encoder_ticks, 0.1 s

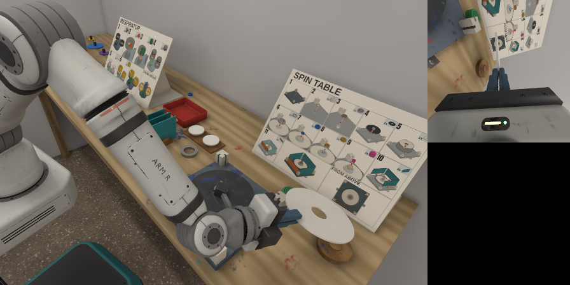R joints 80 46 96 -70 -51 -52, 340 -667 974, 82 -47 -32, 28 -16 95, 3. Torso joints 490. Base. Camera -61 -725 1443, 66 44 -61, 58 -81 4
2962,2567,3142,1255,1464,1455,3,490,0,0,2048

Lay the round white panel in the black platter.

2986,2520,3256,1263,1361,1383,0,490,0,0,2048
